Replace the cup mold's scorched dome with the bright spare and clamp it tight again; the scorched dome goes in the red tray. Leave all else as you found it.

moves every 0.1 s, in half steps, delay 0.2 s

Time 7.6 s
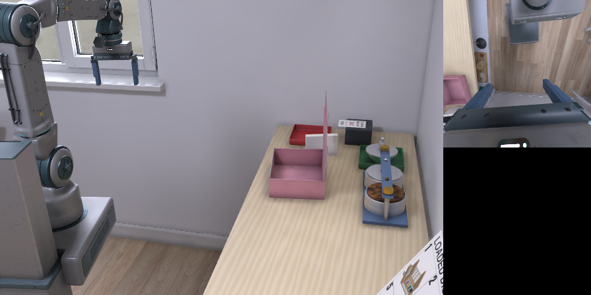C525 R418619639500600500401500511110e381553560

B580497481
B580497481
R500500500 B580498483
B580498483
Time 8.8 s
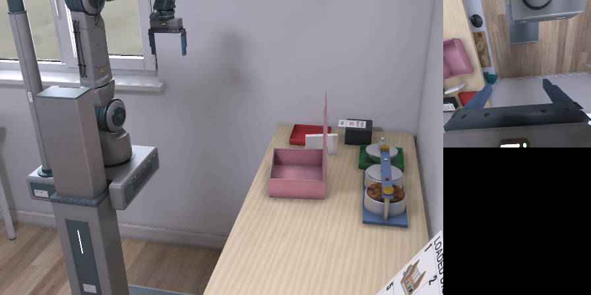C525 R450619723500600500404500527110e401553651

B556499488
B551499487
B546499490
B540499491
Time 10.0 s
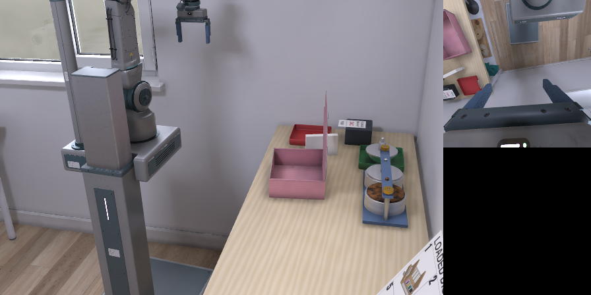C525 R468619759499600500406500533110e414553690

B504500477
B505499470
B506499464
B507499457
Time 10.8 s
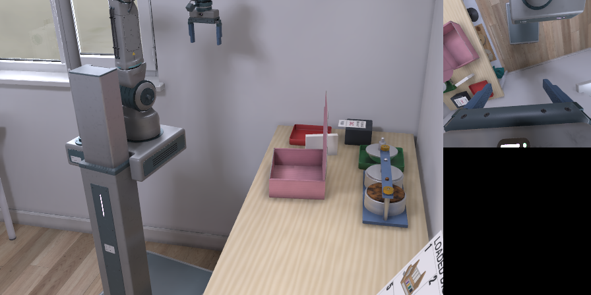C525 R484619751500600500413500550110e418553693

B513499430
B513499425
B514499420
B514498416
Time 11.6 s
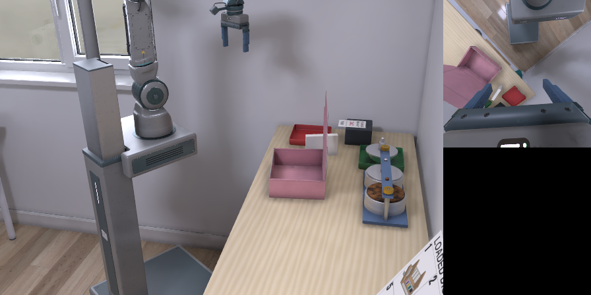C525 R513619722499600500442500582110e429553698

B516498410
B515498410
B515498411
B515498413
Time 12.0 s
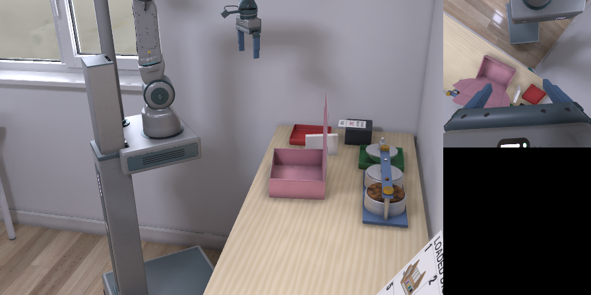C525 R524619700499600500465500594110e436553698

B515498415
B514498419
B513498422
B512498426
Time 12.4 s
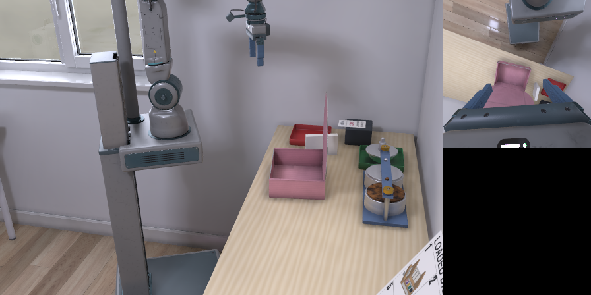C525 R528619678499600500488500599110e443553697

B512498430
B511498436
B510498442
B508498449
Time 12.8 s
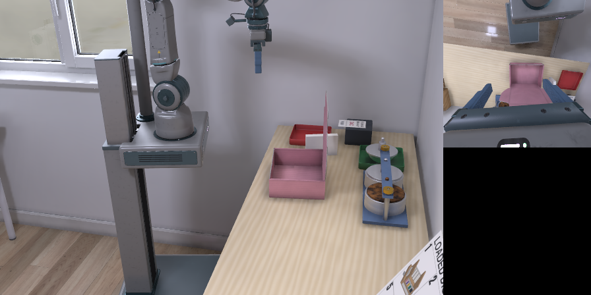C525 R528619659500600500508500600110e448553695

B507498454
R500500502 B506498461
B505498467
B504498475
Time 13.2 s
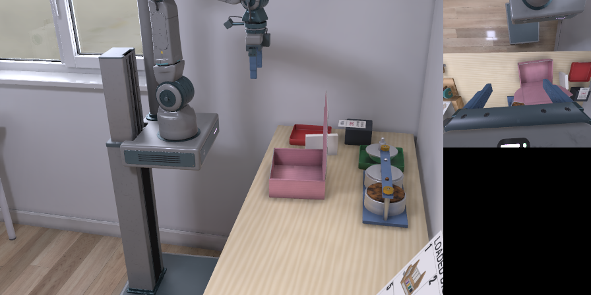C525 R525619647500600500521500598110e451553693

B502498482
B501498490
R500500502
hold
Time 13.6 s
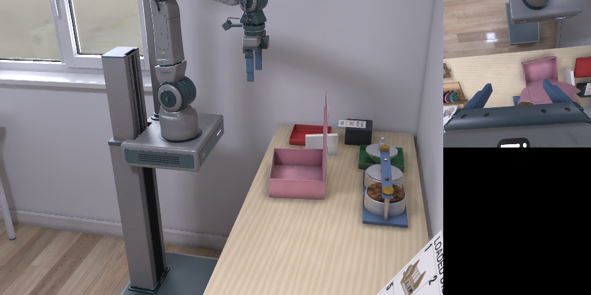C525 R524619643500600500526500597110e452553692

hold
hold
B502500500
B511500501
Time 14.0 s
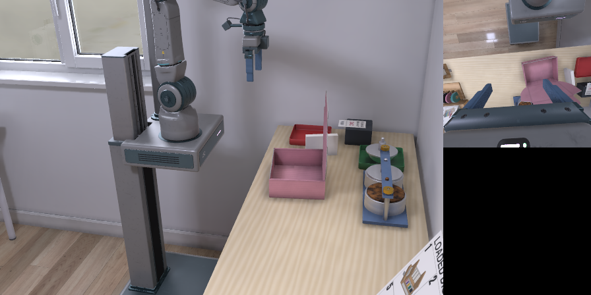C525 R524619643500600500526500597110e452553692

B527500501
B542500504
B549501510
B545501511
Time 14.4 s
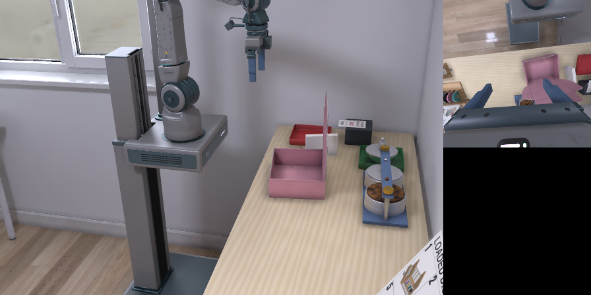C525 R531619639500600500528500596110e460553689

B533501509
hold
hold
hold
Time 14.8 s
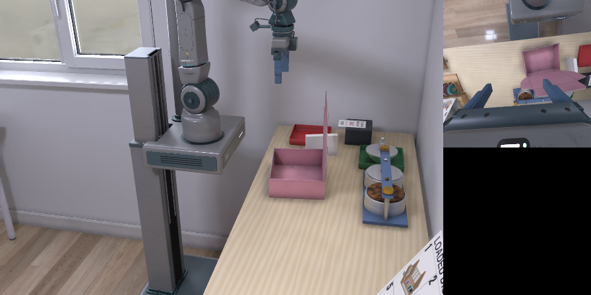C525 R547619636499600501526500597110e474553686

hold
hold
hold
hold
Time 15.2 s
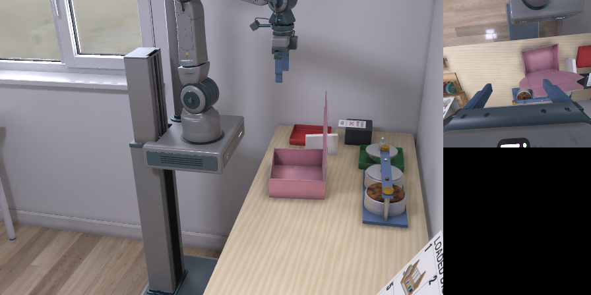C525 R546619637500600500525500597110e473553686

hold
hold
hold
R502502500500502500460 B500500500
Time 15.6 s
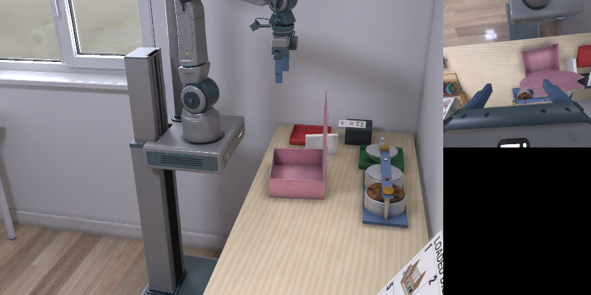C525 R546619637500600500526500597110e473553686

R519518492500518500460
R541538481500538500460
R565562470500560500478
R580578463500578500500
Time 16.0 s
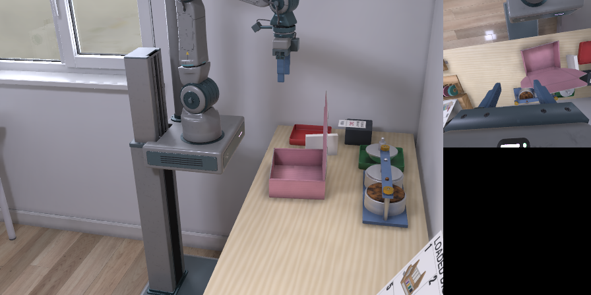C525 R549622636500600500537500593056e477553684

R590588461500592500500
R594590461500602498500
R594590461500610498500
R592588459500614498500
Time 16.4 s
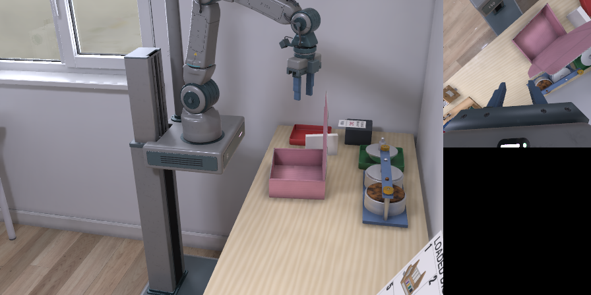C525 R566639628499600501583500555048e496556674

R590588459500616498500
R590586461498618498500
R589584464498620498500
R589584464498618498500
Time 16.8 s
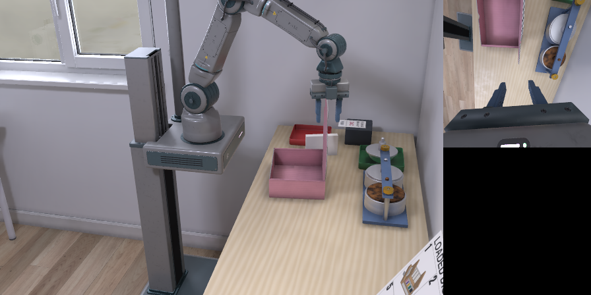C525 R584656620500600501598501479048e517565667

R590586461500618498500
R594588459500616498500
R596590458500612498500
R594590461498604498500
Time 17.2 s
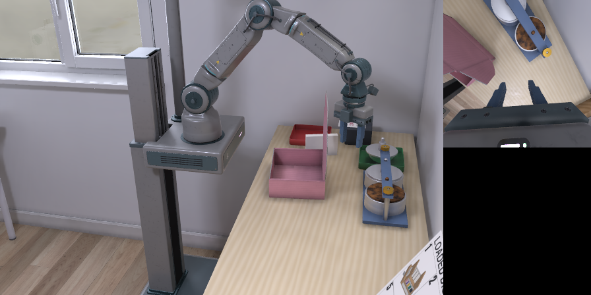C525 R602674613499600501552501414048e539580663

R591586463498592498500
R583578465500580498500
R566562472500562498500
R545544481500544498500
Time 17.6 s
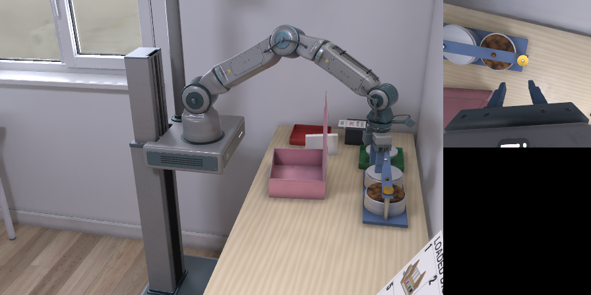C525 R620691605499600500489500401048e556603658

R523520491498522498500
R507506496500508498500
R502498500
hold
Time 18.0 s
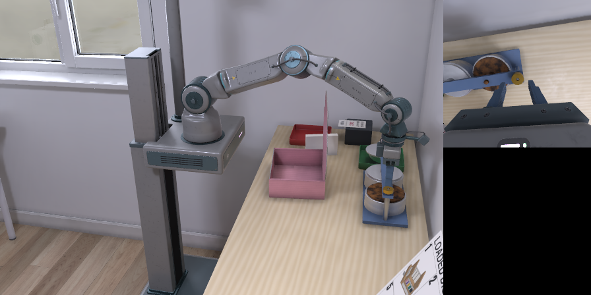C525 R626697603499600500469500405048e560613655

hold
hold
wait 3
R502512500500512500492
R502526498498524500500
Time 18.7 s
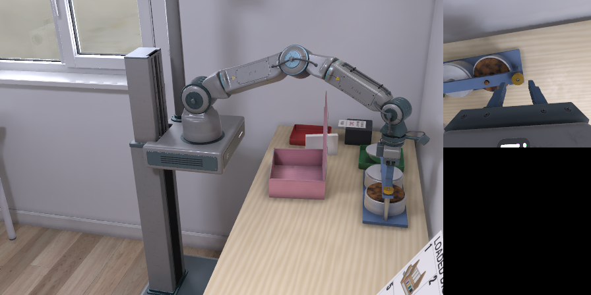C525 R626697603500600500469500405048e560613655

R502536498498530500500
R502534498500530498500
R500530498500530498500
R500526498500526500500
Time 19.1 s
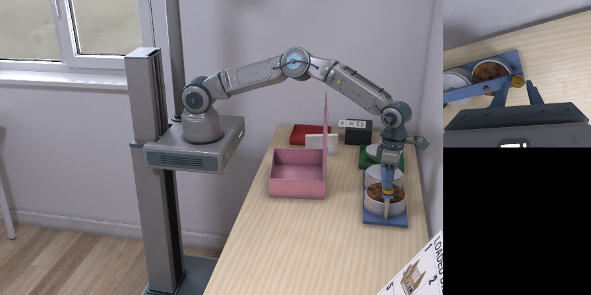C525 R626702603500600500455499411040e561616655

R500518498500516500500
R502506498
hold
hold
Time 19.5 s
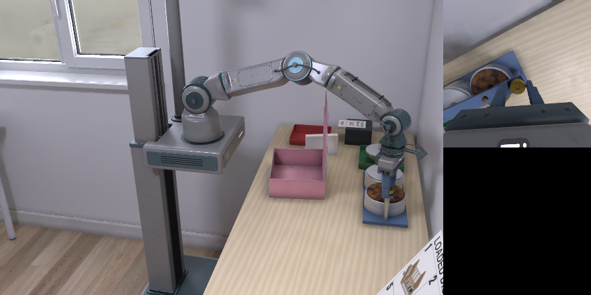C525 R626706602500600500442500419040e562619655

hold
R498500502500486502478
R498500502500468502500
R498500502500432502500
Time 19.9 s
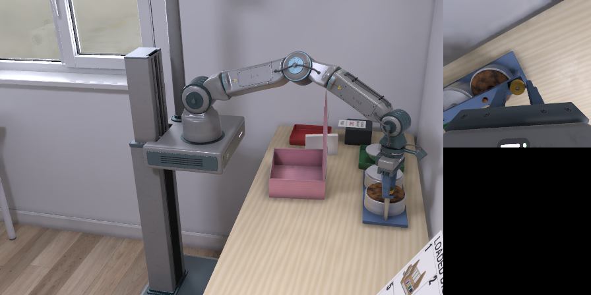C525 R626706602500600500442500418035e562619655

R498500502500400502500
R498500502500380502500
R498500500500376502500
R498500500500376502500
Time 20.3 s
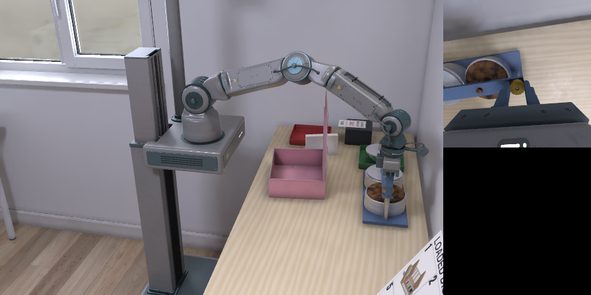C525 R626706602500600500490500400029e560617653

R498500500500376502500
R498500500500376502500
R498500500500376502500
R500500500498378502500
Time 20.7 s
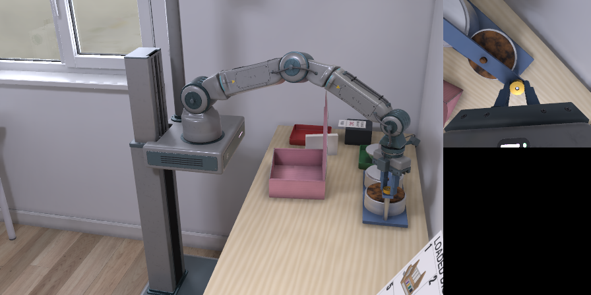C525 R626706602500600500569500428029e558615649

R500500498499378504500
R500500498499376504500
R500500498501376504500
R500500498500376502500
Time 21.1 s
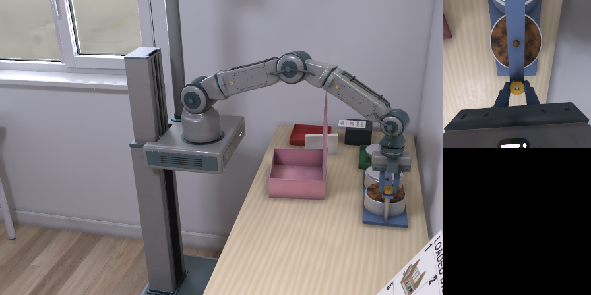C525 R626706603500600500600500504029e556615645

R500500500500378502500
R502500500498378502500
R502500500498376502500
R502500500498376502500
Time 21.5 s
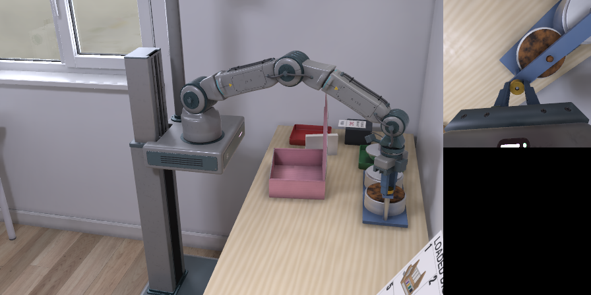C525 R626706602500600500563500578029e553614640

R502500500498376502500
R502500500498378502500
R502500500498378502500
R502502500500376502500
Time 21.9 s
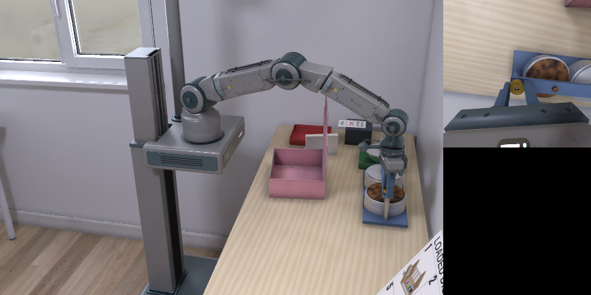C525 R626706602500600500483500598029e551615636

R500502500500376502500
R500502502500376502500
R500502502500378502500
R500502502500376502500
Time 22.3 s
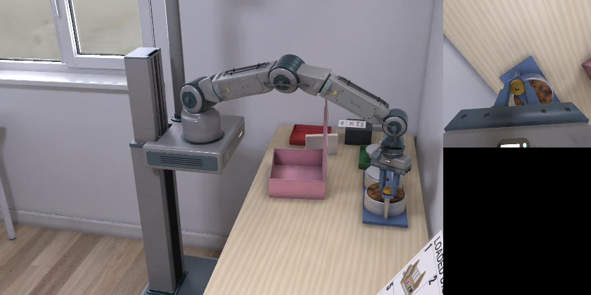C525 R626706602500600500415500552029e549616632

R500502502500376502500
R498502502501376504500
R498502502501378504500
R498502502499378504500e490518480
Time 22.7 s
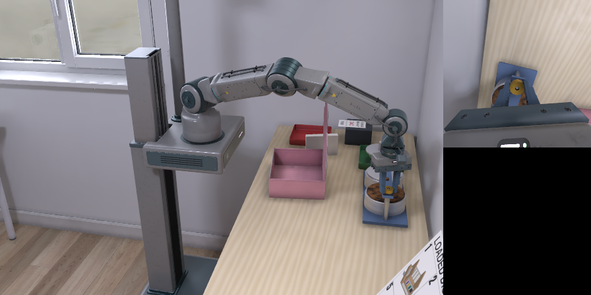C525 R626706602501600500405501470029e547618628

R498502502498384502500
R498502502500424502500
R498502500500468502500
hold
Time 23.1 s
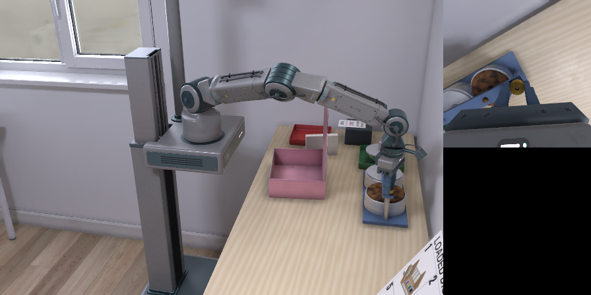C525 R626705602501600500449500414029e545620625

hold
R498502500500514502511
R498502502500532502500
R498502502500568502500
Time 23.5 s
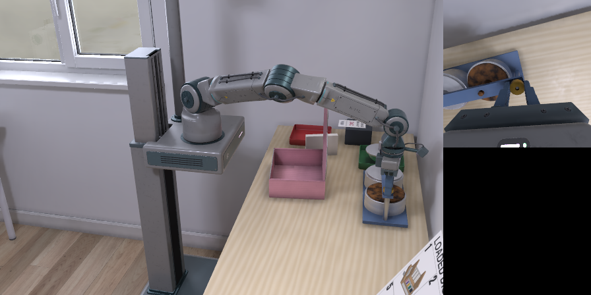C525 R626705602501600500461500408029e545621625

R500498500500600500500
R500498500500620500500
R500500500500622498500
R500500500498622500500
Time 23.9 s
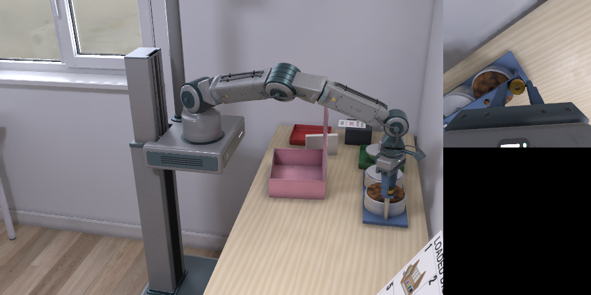C525 R626706602500600500421500439040e546619628

R500498500498624500500
R500498500500624498500
R500500500500624498500
R498500498500622498500
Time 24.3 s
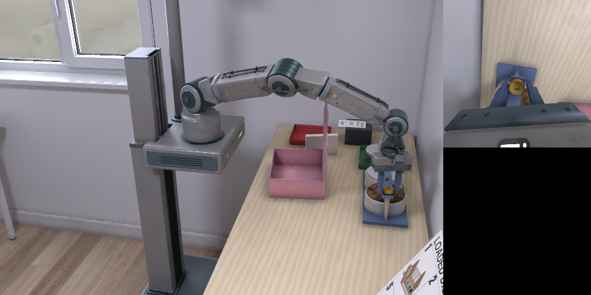C525 R626706602499600500402500520040e549617632

R500500500500622498500
R500498500500622498500
R500498502500624500500
R500500500500624500500
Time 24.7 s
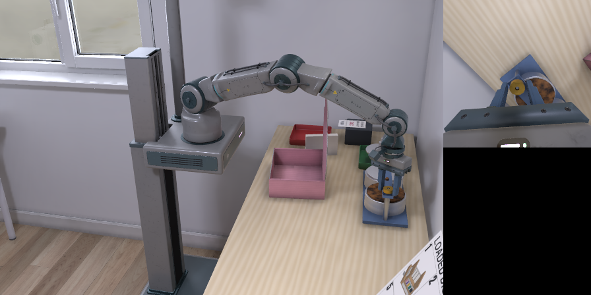C525 R626706602500600499450501587040e551615636

R500500500500622498500
R500500500500622498500
R500500500500622498500
R500500502500624498500
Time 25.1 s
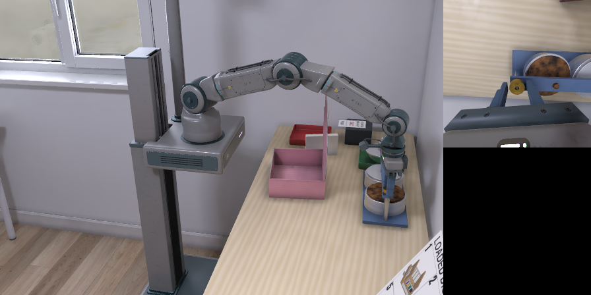C525 R626706602500600499532501595040e553615640

R500500500500624498500
R500498500500624498500
R500500500502622498500
R500500500500622498500
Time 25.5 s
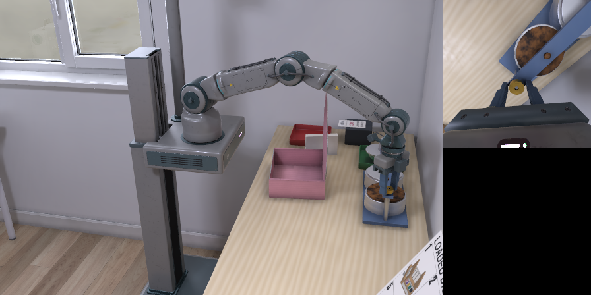C525 R626706602500600499593500538040e556615645

R498500500500622498500
R500500500500622500500
R500500500500622498500
R500500500500624498500
